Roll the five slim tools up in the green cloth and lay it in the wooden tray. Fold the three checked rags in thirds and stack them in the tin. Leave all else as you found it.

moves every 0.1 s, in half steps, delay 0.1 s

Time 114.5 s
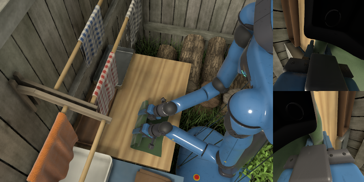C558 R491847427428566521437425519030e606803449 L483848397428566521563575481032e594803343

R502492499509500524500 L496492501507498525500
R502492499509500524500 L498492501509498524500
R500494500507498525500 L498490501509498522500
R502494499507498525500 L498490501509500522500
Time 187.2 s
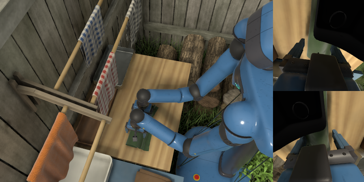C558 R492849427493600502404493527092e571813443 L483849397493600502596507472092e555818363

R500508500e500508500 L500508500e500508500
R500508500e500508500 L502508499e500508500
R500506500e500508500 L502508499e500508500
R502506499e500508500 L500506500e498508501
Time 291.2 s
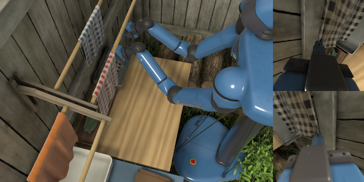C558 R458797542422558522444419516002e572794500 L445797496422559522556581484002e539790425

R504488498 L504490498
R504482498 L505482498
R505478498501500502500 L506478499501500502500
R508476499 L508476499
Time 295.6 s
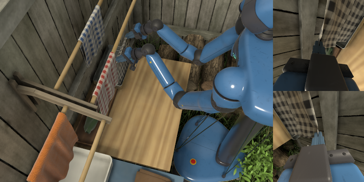C558 R471796539421557523445418516002e581801496 L458796492421557523555582484002e547797421

hold
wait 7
R498500501 L498500501
R496500500 L496500500
R492500501 L492500501
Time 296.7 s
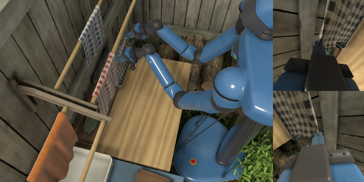C558 R471796539421557523445418516002e581801496 L457796492421557523555582484002e547796421

R488500503 L488498503
R485500505 L485500505
R482500504 L481500506
R480500505 L481500506499500498500
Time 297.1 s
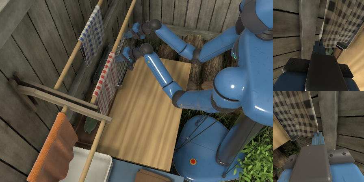C558 R468796540421557523445418516002e579800497 L454796493421557522555582484002e545795422

R479500507 L480502505
R479500507499500498500 L478500505
R478500505 L478500505
R480500505 L480500505
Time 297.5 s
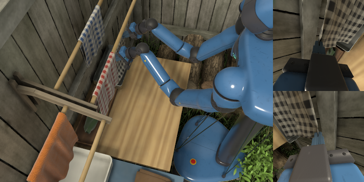C558 R462797541422558522444419516002e574797499 L449797495422558522556581484002e542792424

R483502506 L481500506500500500500
R485500505 L485500505
R486500504 L488500503
R490500502 L490500502
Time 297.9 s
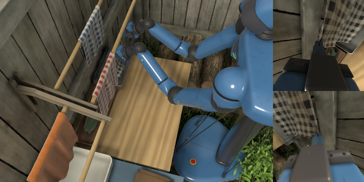C558 R459797542422558522444419516002e572795500 L445797496422559522556581484002e539790425

R495498502
L498498501
hold
hold
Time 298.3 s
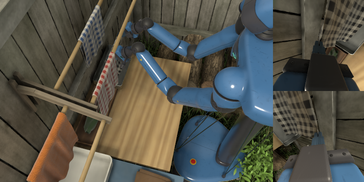C558 R458797543422558522444419516002e571794500 L445797496422558522556581484002e539790426

hold
hold
hold
hold
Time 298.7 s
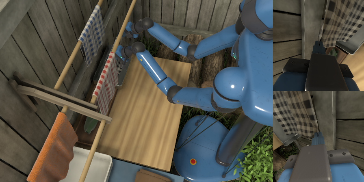C558 R458797543422558522444419516002e571794500 L445797496422558522556581484002e539790426

hold
hold
hold
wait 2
R497504499 L497504499
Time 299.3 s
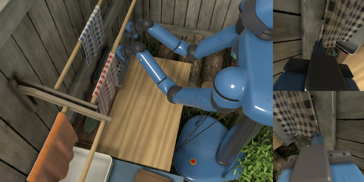C558 R458797543422558522444419516002e571794500 L445797496422558522556581484002e539790426

R494508501 L494508501
R490514502 L490514502
R486518504 L486520504
R485524505501500502500 L483524506501500502500
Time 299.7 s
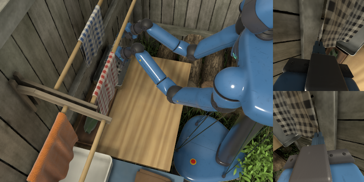C558 R456800543422558522444419516002e571794500 L443800496422559522556581484002e538789426

R481528506 L481526506
R479530507502500504500 L481528506502500504500
R479528507 L481528506
R481526506 L481528506
